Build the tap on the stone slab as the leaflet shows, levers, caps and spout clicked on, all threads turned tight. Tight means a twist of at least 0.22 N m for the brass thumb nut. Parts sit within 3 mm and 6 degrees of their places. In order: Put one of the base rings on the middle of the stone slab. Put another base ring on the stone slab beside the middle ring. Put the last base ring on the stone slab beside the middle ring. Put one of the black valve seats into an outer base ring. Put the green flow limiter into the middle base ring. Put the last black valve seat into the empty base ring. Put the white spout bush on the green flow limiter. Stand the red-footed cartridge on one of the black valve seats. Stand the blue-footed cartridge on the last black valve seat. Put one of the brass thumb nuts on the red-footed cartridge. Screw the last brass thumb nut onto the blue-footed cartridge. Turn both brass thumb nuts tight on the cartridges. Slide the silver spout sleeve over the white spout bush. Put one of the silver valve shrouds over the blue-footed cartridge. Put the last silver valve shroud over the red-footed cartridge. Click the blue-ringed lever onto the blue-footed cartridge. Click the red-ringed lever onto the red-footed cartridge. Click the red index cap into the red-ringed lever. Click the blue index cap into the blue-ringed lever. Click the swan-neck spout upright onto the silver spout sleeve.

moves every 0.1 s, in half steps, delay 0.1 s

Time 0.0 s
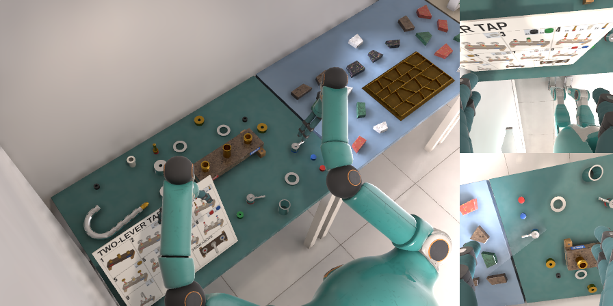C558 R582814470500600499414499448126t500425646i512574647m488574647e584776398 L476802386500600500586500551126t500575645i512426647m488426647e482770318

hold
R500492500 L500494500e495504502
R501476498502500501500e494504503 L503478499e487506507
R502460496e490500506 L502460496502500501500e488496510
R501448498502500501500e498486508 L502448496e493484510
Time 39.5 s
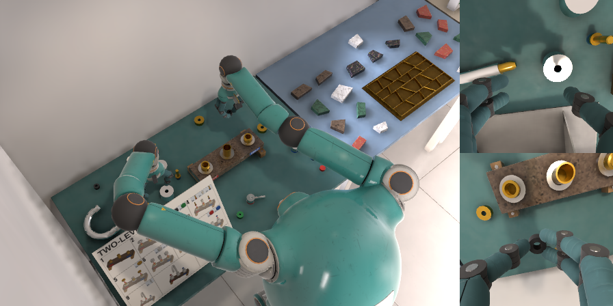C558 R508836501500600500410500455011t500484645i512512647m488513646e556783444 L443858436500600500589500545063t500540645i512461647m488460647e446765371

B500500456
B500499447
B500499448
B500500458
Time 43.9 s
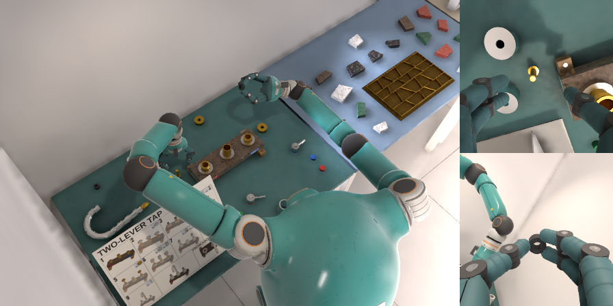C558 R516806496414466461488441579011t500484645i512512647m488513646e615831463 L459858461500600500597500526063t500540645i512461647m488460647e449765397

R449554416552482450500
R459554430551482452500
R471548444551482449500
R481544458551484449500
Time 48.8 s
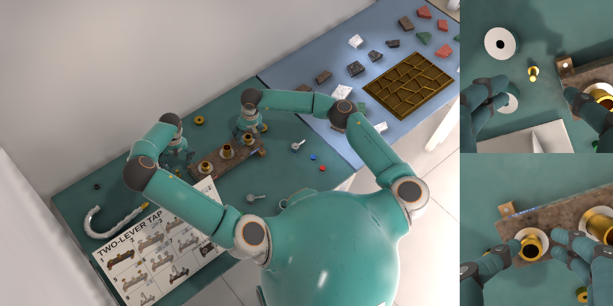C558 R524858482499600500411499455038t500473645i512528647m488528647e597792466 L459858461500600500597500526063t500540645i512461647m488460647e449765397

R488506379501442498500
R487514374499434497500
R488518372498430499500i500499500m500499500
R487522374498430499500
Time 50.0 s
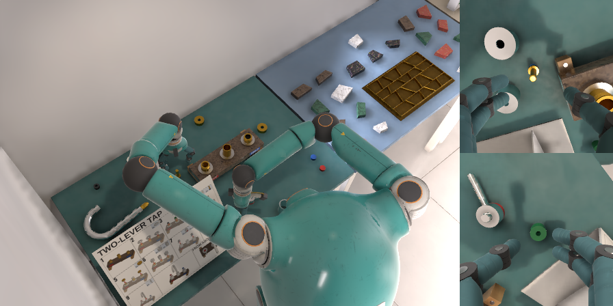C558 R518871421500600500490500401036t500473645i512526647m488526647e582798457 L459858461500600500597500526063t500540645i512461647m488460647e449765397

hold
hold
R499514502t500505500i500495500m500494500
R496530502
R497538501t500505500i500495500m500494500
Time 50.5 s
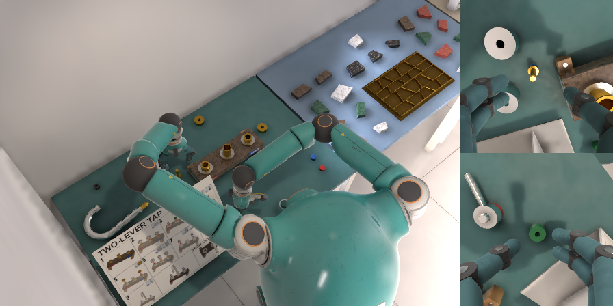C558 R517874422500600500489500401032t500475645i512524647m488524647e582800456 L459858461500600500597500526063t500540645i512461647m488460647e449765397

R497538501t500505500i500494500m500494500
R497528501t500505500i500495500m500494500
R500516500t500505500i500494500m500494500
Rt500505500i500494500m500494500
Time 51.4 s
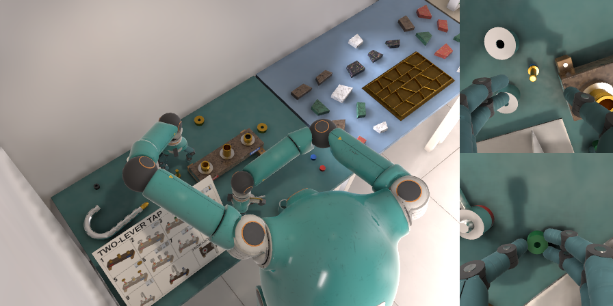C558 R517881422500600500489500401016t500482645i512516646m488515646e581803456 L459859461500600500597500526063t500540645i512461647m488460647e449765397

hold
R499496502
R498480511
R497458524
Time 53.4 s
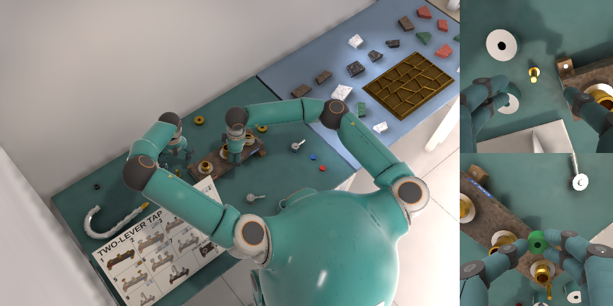C558 R510847462500600501490501401016t500482645i512516646m488515646e582786466 L457858464500600500597500526063t500540645i512461647m488460647e444765401

B538519502
B528514501
B513506500
hold
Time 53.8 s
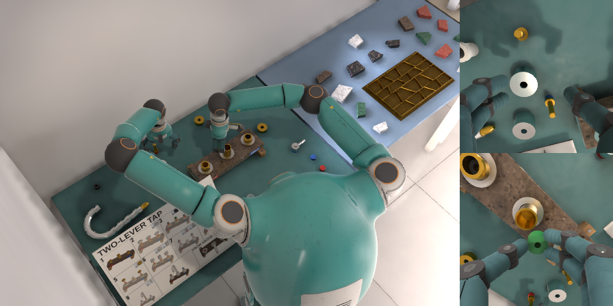C558 R497849476501600500490500401016t500482645i512516646m488515646e573786477 L444859477500600499596500527063t500540645i512461647m488460647e435765412

hold
hold
hold
hold
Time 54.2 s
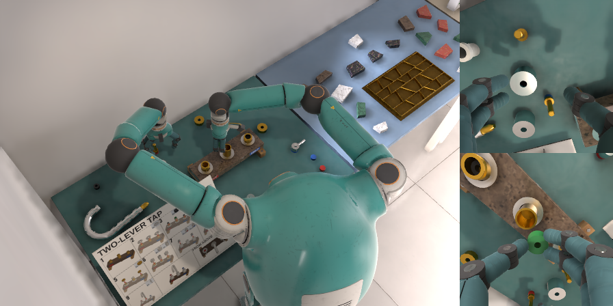C558 R499848474500600500490500401016t500482645i512516646m488515646e573786476 L446858476500600500596500527063t500540645i512461647m488460647e436765411

hold
hold
R507510507
R512518515
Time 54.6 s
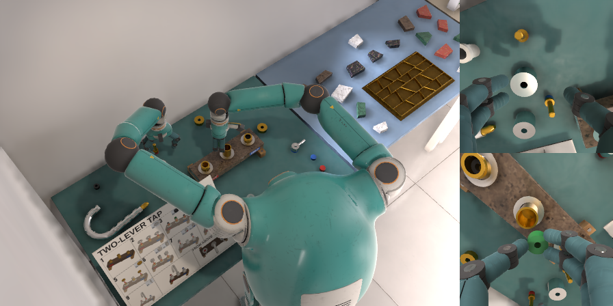C558 R499848475500600500490500401016t500482645i512516646m488515646e574786477 L445858476500600500596500527063t500540645i512461647m488460647e435765411

R512518515
R508512510 L500500500
hold
hold
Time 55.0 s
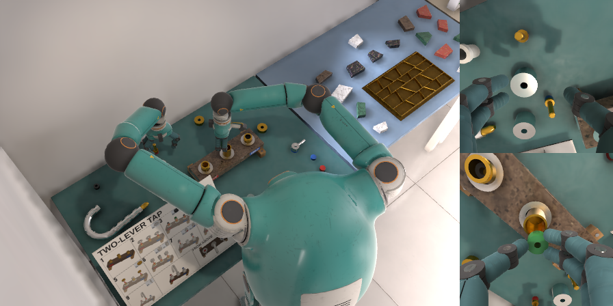C558 R501852477500600500490500401016t500482645i512516646m488515646e576788478 L445858476500600500596500526063t500540645i512461647m488460647e435765411

R499500502
hold
R500500500
hold
R503500499
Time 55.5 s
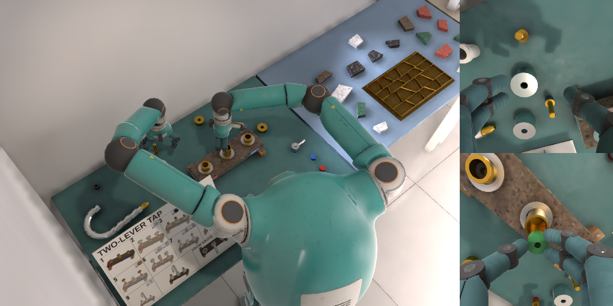C558 R501852478500600500490500401016t500482645i512516646m488515646e576788478 L445859476500600500596500527063t500540645i512461647m488460647e435765411

R513502499
R520506498
R517506499
R510506499
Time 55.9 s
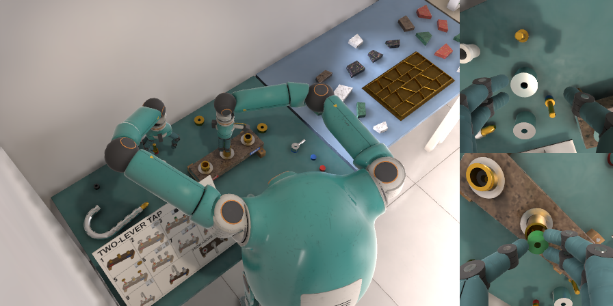C558 R504853477500600500490500401016t500482645i512516646m488515646e579788480 L445859476500600500596500527063t500540645i512461647m488460647e435765411

R504508500
R500510500
R500508500
hold
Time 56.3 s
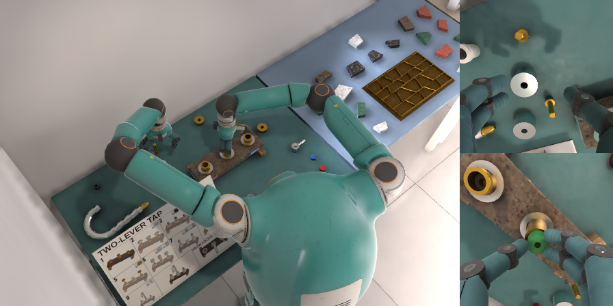C558 R505854477500600500490500401016t500482645i512516646m488515646e579789480 L445859476500600500596500527063t500540645i512461647m488460647e435765411

hold
hold
Rt500505498i500497499m500497499 L480502490t500492500i500508500m500508500
R500500500499498502500t500499500i500499500m500499500 L458506481500502500500t500488500i500512500m500512500
Rt500498500i500501500m500501500 L429508470500504500500t500488500i500512500m500512500
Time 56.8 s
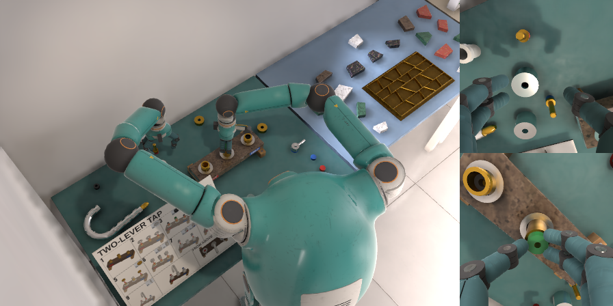C558 R505854477500600500490500401017t500482645i512517646m488515646e579789480 L442859474500600500596500526056t500537645i512464647m488464647e434766409

R500500500500500500500t500498500i500503500m500503500 L407510460500508500500t500499500i500502500m500502500
Rt500497500i500504500m500504500 L392512453500510500500t500495499i500504499m500504499
R502500501t500492500i500508500m500510500 L387514450500512500500t500499500i500501500m500502500e483514459
R514490511t500485500i500515500m500517500 L387516450500514500500t500495499i500505499m500505499e488512466
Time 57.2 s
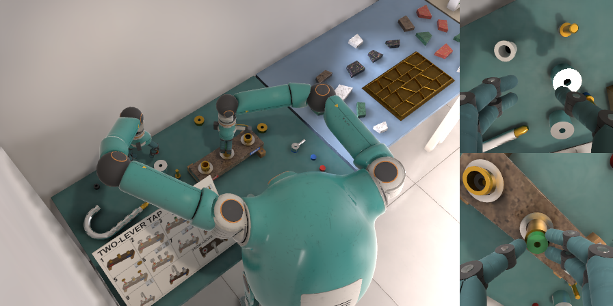C558 R505854477500600500490500400024t500478645i512520646m488519647e580789480 L421861465500600500598500520040t500529645i512472647m488472647e429769399

R532478525t500488500 L388518453502514501500t500498500i500503500m500503500
R558476543i500509500 L389522451499512502500
R579476562t500497500 L392524453499510502500t500495499i500504499m500504499
R593484573 L409526461502508501500t500500501i500501500m500501500
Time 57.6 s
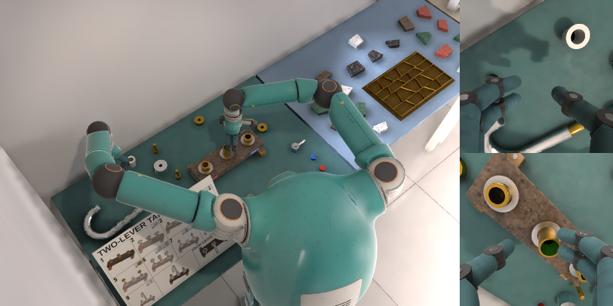C558 R514850485500600500490500400051t500465645i512533647m488534647e592786485 L397865454500600500599500511034t500526645i512475646m488475646e427775395

R598490576 L431526471502506501500t500496499i500503499m500503499
R600494577 L455524481t500500501i500500501m500500501
R598500576 L478518491t500501501
R600506577 L490510496t500502501
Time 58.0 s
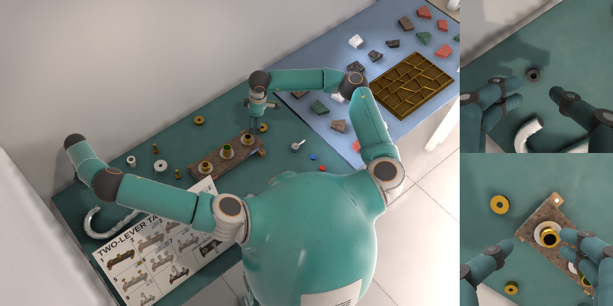C558 R536848502499600500490500400052t500465645i512534646m488535647e613785490 L383871448500600500600500508029t500523645i512477646m488477646e426780397

R600512577
R593522573
R584532565
R559538545
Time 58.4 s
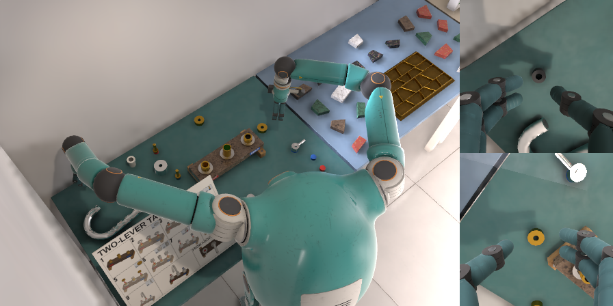C558 R557852518499600500490500400052t500465645i512534646m488535647e628788489 L383872448500600500600500508031t500525646i512477647m488476647e426781397

R533538526
R512524510
R503508502
hold
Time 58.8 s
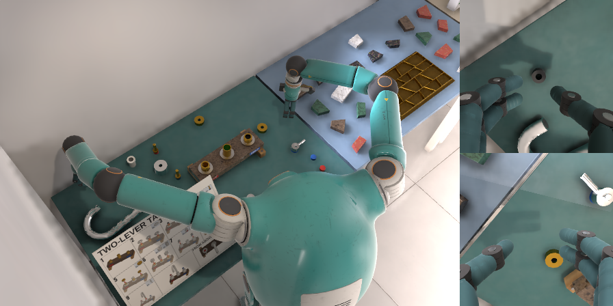C558 R564858523499600500490500400052t500465645i512534646m488535647e630791489 L382872448500600500600500508031t500525646i512477647m488476647e426781397

R500500500
L500504500t500495500i500505500m500505500
L503516502i500506500m500506500
L507530504t500495500i500506500m500506500
L507540504t500495500i500506500m500506500
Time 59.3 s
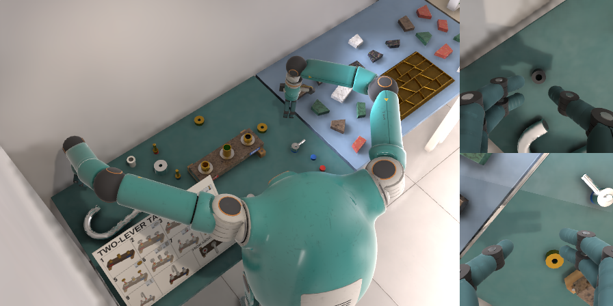C558 R564858523500600500490500400052t500465645i512534646m488535647e630791489 L383874448500600500600500508023t500521646i512481647m488481647e426782398

L505540503498500499500t500495500i500506500m500506500
L503528502t500495500i500506500m500506500e504512517
L502516501t500495500i500506500m500506500
Lt500499499i500501499m500502499
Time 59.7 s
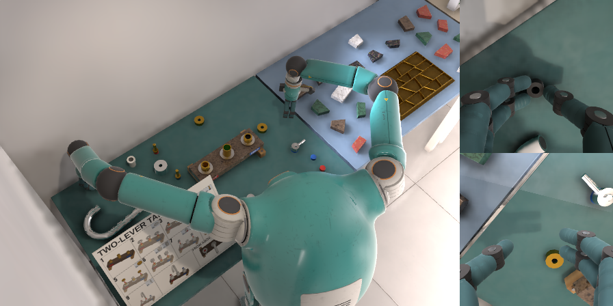C558 R564858523500600500490500400052t500465645i512534646m488535647e630791489 L384881449500600499600500508012t500516646i512487647m488487647e427785401

Lt500495498i500504498m500504498
Lt500491496i500507497m500506497
Lt500489496i500508497m500507497
Li500508497
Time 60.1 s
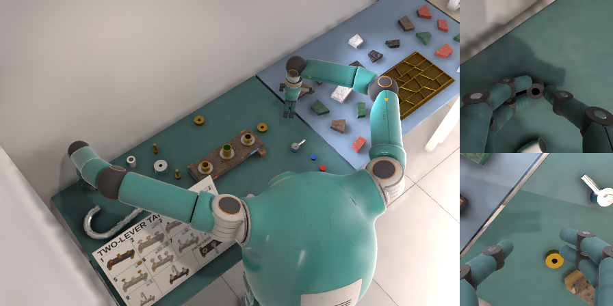C558 R564858523500600500490500400052t500465645i512534646m488535647e630791489 L384881449500600500600500508011t500516645i512487647m488488647e427785401

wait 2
L503500499
L516490501
L533476504
L561466505
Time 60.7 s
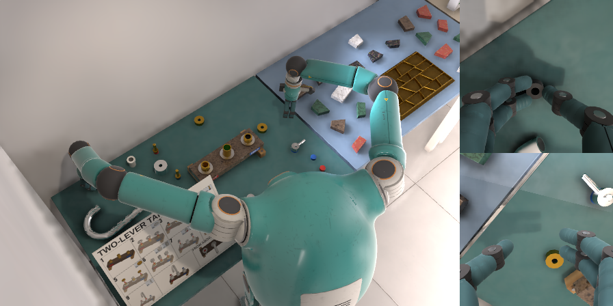C558 R564858523500600500490500400052t500465645i512534646m488535647e630791489 L387880449500600499600500507011t500515645i512487647m488488646e427782399

L587462505
L603462508
L612462509
L615464509
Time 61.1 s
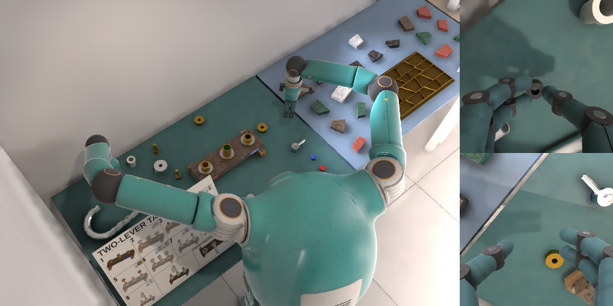C558 R564858523500600500490500400052t500465645i512534646m488535647e630791489 L406872451500600500600500507010t500515645i512487647m488488646e427773391

L616468507
L615470509
L617472510
L618474508
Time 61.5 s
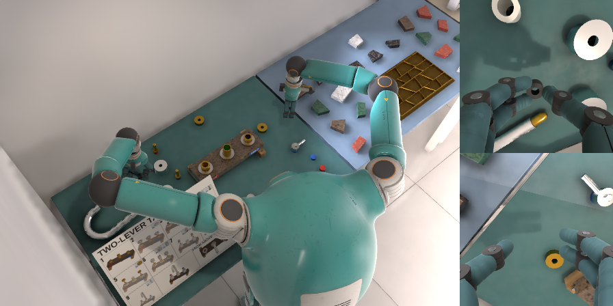C558 R564858523500600500490500400052t500465645i512534646m488535647e630791489 L432865453500600500600500507010t500515645i512487647m488488646e427769389

L618474508
L617476510
L615478509e517480551
L615482509e526476564
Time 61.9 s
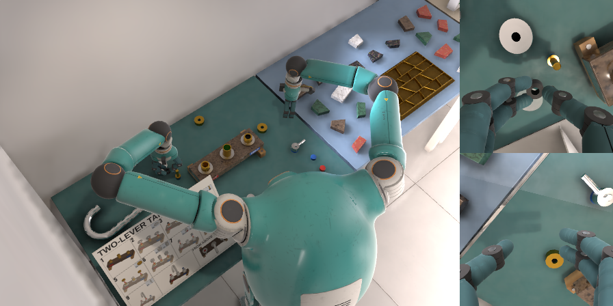C558 R564858523500600500490500400052t500465645i512534646m488535647e630791489 L458859455500600500600500507010t500515645i512487647m488488646e430766397

L613486508
L596492506
L574498506
L549504505
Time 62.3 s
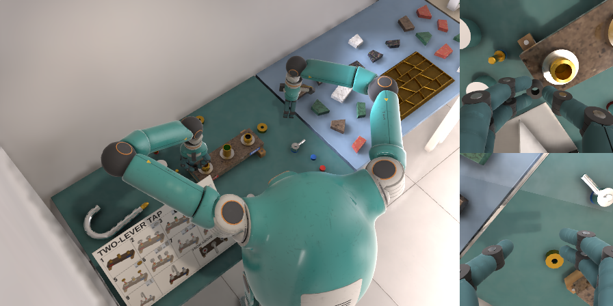C558 R564858523500600500490500400052t500465645i512534646m488535647e630791489 L480856457500600500600500507010t500515645i512487647m488488646e436763411

L528508501
L512506500
hold
hold
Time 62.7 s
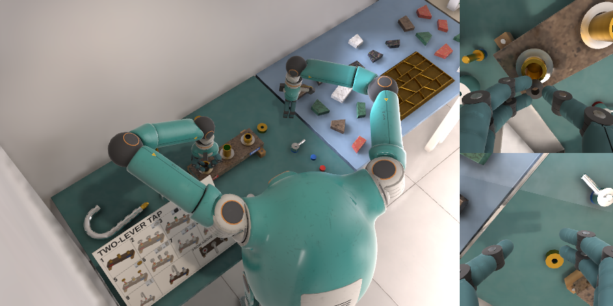C558 R564858523500600500490500400052t500465645i512534646m488535647e630791489 L486858457500600500600500507010t500515645i512487647m488488646e438763414

L496500514502498494500
L493502526504500490500
L492504524503500492500
L495504511
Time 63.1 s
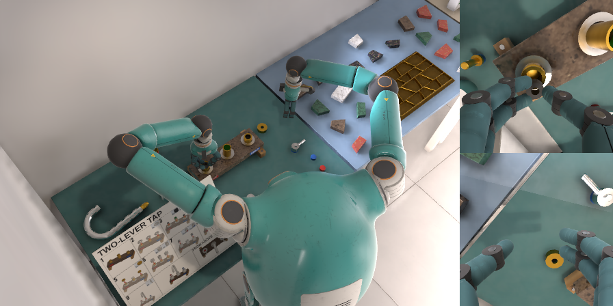C558 R564858523500600500490500400052t500465645i512534646m488535647e630791489 L485858461504600501600496508010t500515645i512487647m488488646e437764414

L500506504501500498500
L500510500
L500508500
L500504500
